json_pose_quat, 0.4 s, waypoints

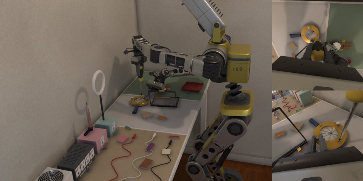R 476 -42 39, 36 79 -50, 91 -42 1, 13. L 525 -81 193, 1 0 -100, -22 -97 0, 33. Base. Camera -142 1696 949, 33 -84 -42, -94 -33 -8
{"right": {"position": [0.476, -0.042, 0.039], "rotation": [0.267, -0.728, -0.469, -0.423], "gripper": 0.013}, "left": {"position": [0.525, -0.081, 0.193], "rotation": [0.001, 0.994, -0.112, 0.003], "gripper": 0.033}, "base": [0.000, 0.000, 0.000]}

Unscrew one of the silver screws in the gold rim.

{"right": {"position": [0.475, -0.043, 0.031], "rotation": [0.264, -0.732, -0.471, -0.414], "gripper": 0.000}, "left": {"position": [0.526, -0.079, 0.193], "rotation": [0.000, 0.846, -0.534, 0.002], "gripper": 0.000}}
